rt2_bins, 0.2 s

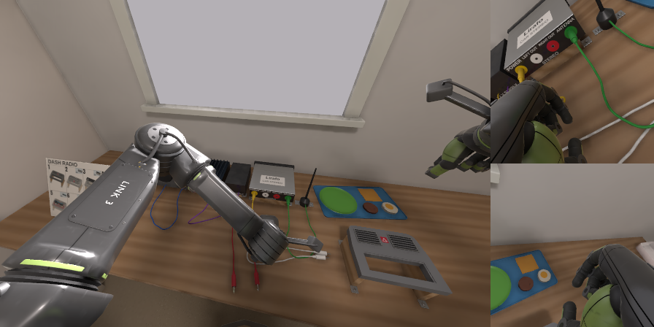R 462 -343 1033, 17 4 -99, 71 -70 9, 10, tips 17 29 107, 17 65 108, 6 43 74, -10 40 66, -22 39 59. L 381 -11 747, 0 -3 -100, -100 -8 1, 10, tips 17 -29 106, 18 -65 108, 6 -43 74, -10 -40 66, -22 -39 59. Base. Head 11 38. Camera 106 15 1271, 77 15 -61, 19 -98 0

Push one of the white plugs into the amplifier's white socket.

0 128 128 128 128 128 128 229 128 128 128 128 128 128 128 128 128 128 128 128 128 128 128 126 125 123 127 128 120 229 128 128 128 128 128 128 128 128 128 128 128 128 128 128 128 128 128 128 128 128
